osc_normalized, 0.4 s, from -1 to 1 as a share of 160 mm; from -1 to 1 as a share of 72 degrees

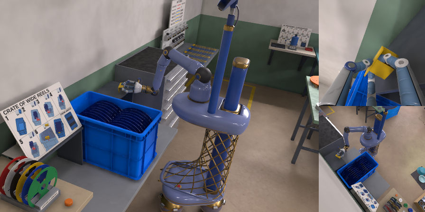R 664 -28 368, 93 34 10, 8 7 -99, 20, tips 0 -5 145, 21 10 146, -23 12 145. Base. Camera -246 1785 1293, 28 -84 -47, -93 -36 10

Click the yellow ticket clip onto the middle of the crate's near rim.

[-0.009, -0.009, -0.083, 0.021, -0.028, 0.000, 0.92, 0.000, 0.000, 0.000, 0.000, 0.000, 0.000, 0.000, 0.000, 0.000, 0.000, 0.000, 0.000]
